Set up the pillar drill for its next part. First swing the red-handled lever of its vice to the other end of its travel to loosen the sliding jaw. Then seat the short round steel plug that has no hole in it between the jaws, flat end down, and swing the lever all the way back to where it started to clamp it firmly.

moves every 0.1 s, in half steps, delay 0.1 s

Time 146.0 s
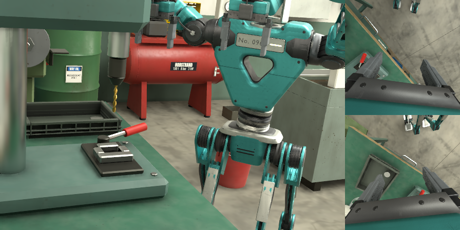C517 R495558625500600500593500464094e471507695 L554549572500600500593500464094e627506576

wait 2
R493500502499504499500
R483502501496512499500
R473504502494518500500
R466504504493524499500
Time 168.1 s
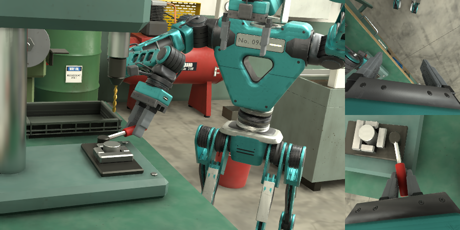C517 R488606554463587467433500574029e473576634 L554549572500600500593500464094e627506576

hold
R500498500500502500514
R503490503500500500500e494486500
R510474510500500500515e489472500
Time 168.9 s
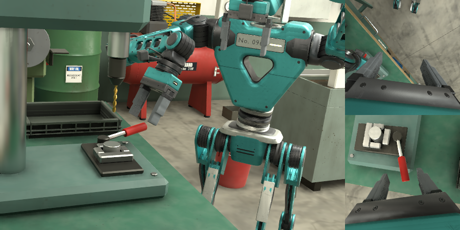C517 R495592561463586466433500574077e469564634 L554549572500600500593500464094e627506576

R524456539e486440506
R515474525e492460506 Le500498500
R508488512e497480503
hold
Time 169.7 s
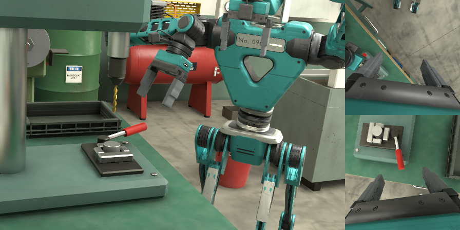C517 R499585567463587466433500574094e467555635 L554549572500600500593500464094e627506576

hold
hold
hold
hold
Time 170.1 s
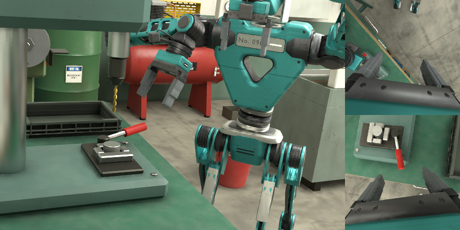C517 R499585567463587466433500574094e467555635 L554549572500600500593500464094e627506576

hold
hold
hold
hold
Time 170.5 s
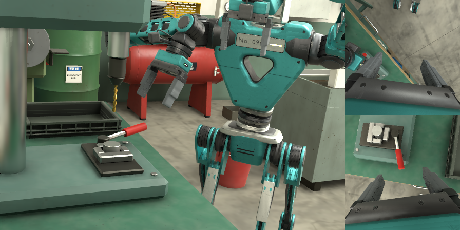C517 R499585567463587466433500574094e467555635 L554549572500600500593500464094e627506576

done
